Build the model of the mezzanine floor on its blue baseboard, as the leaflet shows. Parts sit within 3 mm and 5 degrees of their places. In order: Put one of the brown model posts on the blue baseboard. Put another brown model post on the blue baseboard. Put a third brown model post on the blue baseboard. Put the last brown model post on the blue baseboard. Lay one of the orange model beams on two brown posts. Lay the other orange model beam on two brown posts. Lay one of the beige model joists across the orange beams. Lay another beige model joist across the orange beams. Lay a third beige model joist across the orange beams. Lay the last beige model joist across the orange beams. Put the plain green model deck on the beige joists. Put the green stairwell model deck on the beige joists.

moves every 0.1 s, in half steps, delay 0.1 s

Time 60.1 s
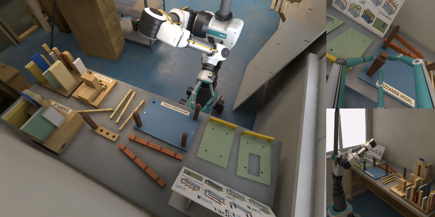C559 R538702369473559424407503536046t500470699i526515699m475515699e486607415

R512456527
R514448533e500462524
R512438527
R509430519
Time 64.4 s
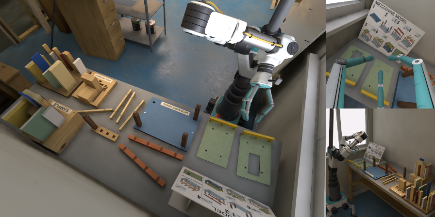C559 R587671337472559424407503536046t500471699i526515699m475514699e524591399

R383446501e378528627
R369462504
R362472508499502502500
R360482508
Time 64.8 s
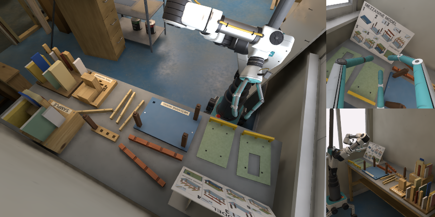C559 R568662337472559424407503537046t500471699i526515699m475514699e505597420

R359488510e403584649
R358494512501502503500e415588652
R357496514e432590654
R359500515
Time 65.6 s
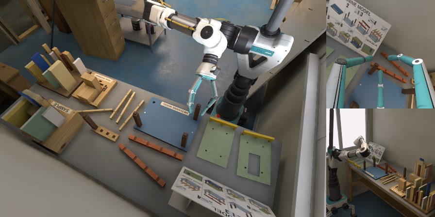C559 R522661341471559425408502538046t500471699i526515699m475514699e485625464

R359508524
R359510524
R359512526
R359512526499502502500
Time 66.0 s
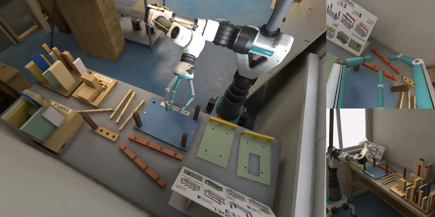C559 R502663345470559425408502539046t500471699i526515699m475514699e486635477

R360514528
R361514529501504503500
R361516531
R361516531
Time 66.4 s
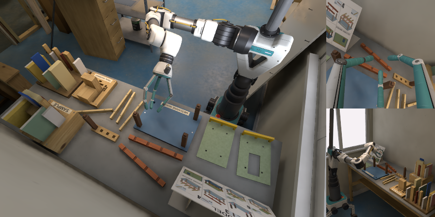C559 R476666350468559426408502540046t500471699i526515699m475515699e489645489

R362518532
R362520533499502502500
R362520533
R363522534
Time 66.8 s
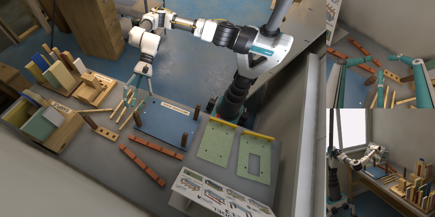C559 R454669355468559426409501541046t500471699i526515699m475514699e490648494

R363524534499504502500
R363528534
R363528534
R364532533
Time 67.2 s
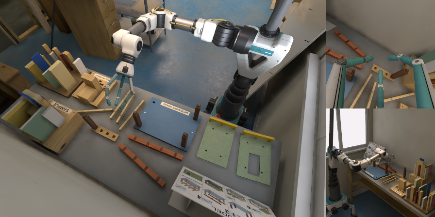C559 R432674360467559427409501542046t500471699i526515699m475514699e490649494

R367534532e485494469
R369540528
R371546522499504502500
R382558512501504503500
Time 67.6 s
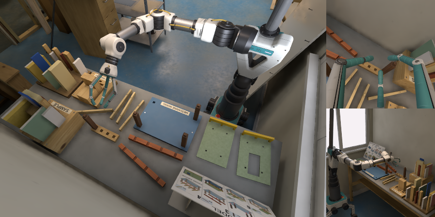C559 R410680365467559427409501542046t500471699i526515699m475515699e488648488

R398564497e476500432
R429560483e480502434
R455548477e484502444
R480528482e489504462
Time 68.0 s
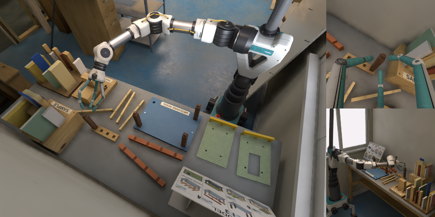C559 R394690365466559427410501543046t500471699i526515699m475515699e485648479

hold
hold
hold
hold
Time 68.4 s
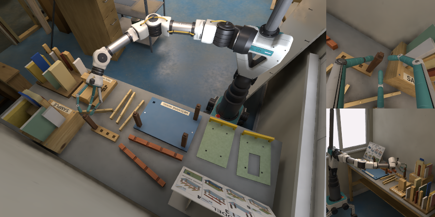C559 R392694363465559427410500543046t500471699i526515699m475515699e484648477

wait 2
R506494501
R506492501
hold
R506492501
hold
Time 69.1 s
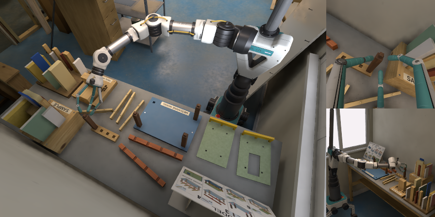C559 R392693363465559427410500544046t500471699i526515699m475515699e484648477

hold
hold
R502508495500502500500
R500520487
R496530480499502502500
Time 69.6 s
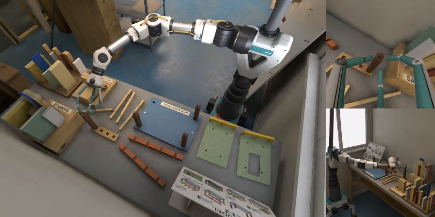C559 R392694362465559428410500544046t500471699i526515699m475515699e484648476

R495534478499502502500
R495530478
R496524480
R497514488
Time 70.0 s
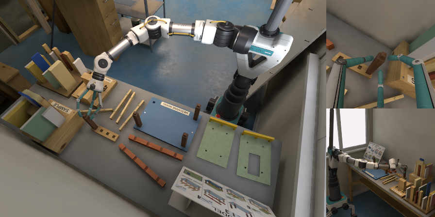C559 R390700359464559428411500545046t500471699i526515699m475515699e483650473

R501506494
hold
Rt500503500i498499500m502499500
Rt500505500i496498500m504498500
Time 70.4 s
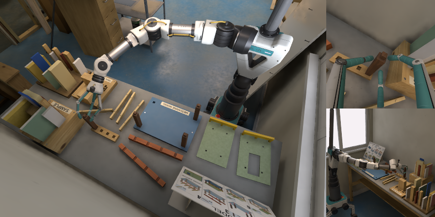C559 R389701358464559428411500545045t500472699i525514699m475514699e483650471

Rt500505500i496498500
Rt500505500i496498500m504498500
Rt500505500i496498500m504498500
Rt500501500i496497500
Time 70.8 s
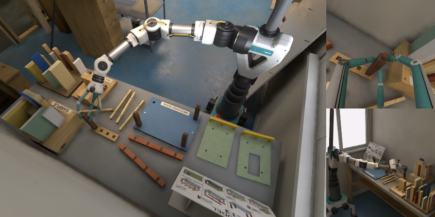C559 R389701358464559428411500545034t500478700i520512700m480512699e483650471

Rt500503499i498498499
Rt500509497i492494497m508494497
Rt500515495i486491494m515490494
Rt500516495i484489494m517488494
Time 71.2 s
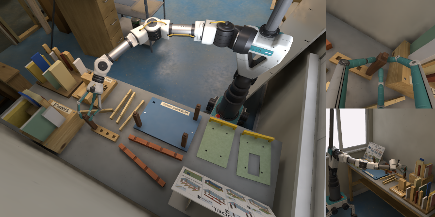C559 R389701358464559428411500545026t500479699i514511698m485511698e483650471

Rt500517495i489489496m512488495
Rt500516495i495488497m505488497
Ri497487497m503488497
hold
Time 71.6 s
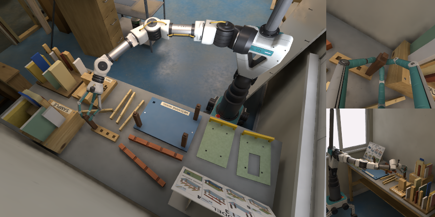C559 R389701358464559428411500545021t500479699i510511697m490510697e483650471

Ri498487497m503487497
hold
Ri499487498m502487498
R506488501
R506476501i500487498m501487498
R507458503
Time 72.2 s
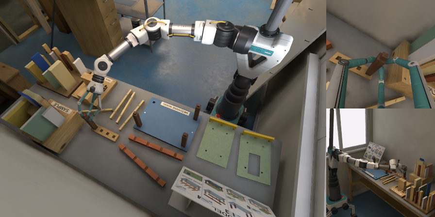C559 R390701358464559428411500545021t500478699i511509697m490509697e483650472

R513444506t500518495i500487498m499487498
R529436513
R555440525
R581452539500498500500
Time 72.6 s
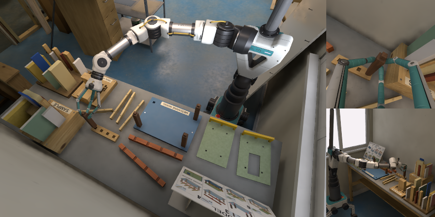C559 R392693359463559428411500545021t500477699i511509697m489508697e484648476

R604468552
R620482559
R627490563
R631492564501498498500
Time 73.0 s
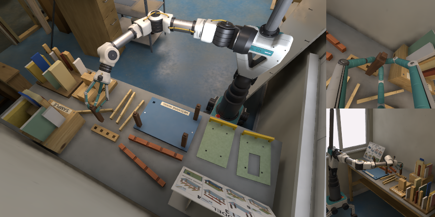C559 R407689366463558428411499545021t500477699i511508697m489508697e490650493

R631496564501496498500e553542597
R631496564e559548593
R632498562e559548587
R632496562e565546585
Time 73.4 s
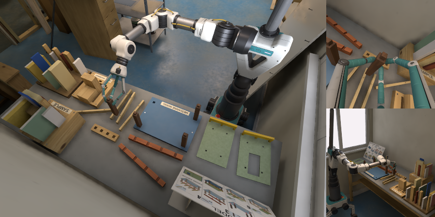C559 R427689377464559427410499544021t500477699i511508697m489508697e499657508

R632498562e566544576
R629500563502496501500e572544574
R629502563e577542572
R629502563t500520494i501487499e582540571
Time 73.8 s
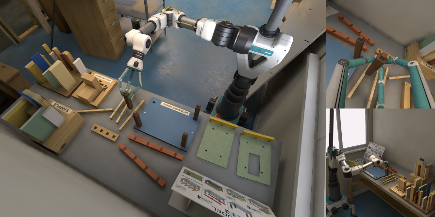C559 R448689386465559427410499543021t500477699i511508697m489508697e510664521

R631504564e589538569
R622508560501498498500e591536566
R608514552e583534553
R581520539
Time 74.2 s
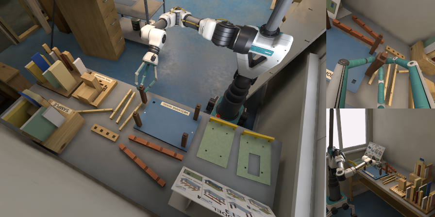C559 R467690396465559427409499542021t500477699i511508698m489508697e524669531

R551530523
R525528512
hold
R506506501500498500500
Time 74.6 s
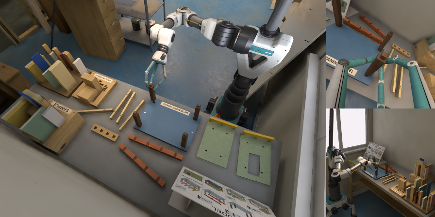C559 R475694400466559427409499542021t500477699i511508698m489508697e530671534

hold
hold
hold
hold
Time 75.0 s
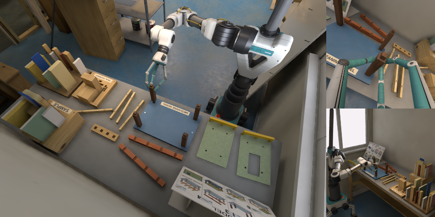C559 R476695400466559427409499541021t500477699i511508698m489508697e531671534

hold
R502498501
R502500501
hold
R503498499
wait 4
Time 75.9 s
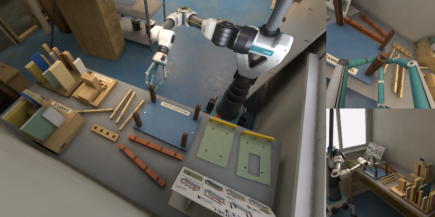C559 R476696400466559427409499541021t500477699i511508698m489508697e530671534

R502500501
R500502500
R498504499
R499504497
R501506498
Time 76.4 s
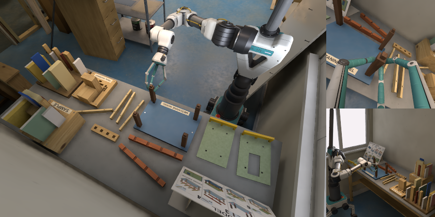C559 R475696400466559427409499541021t500477699i511508698m489508697e530671534

R501506498
R502508501
R502508501
R504508502
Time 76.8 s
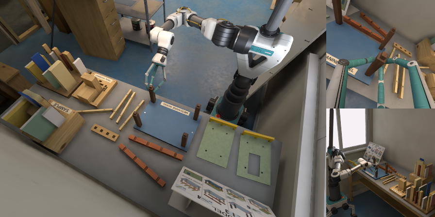C559 R475698400466559427409499541021t500477699i511508698m489508697e530671534

R504508500
R503508499
R503510499e505508502
R502510501e506510501
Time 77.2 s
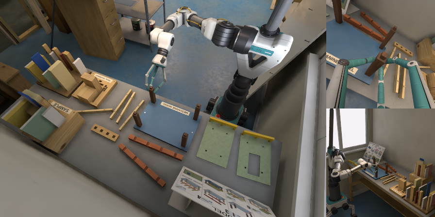C559 R475700399466559427409499541021t500477699i511508698m489508697e531671535

R504508502
R504506500
hold
hold
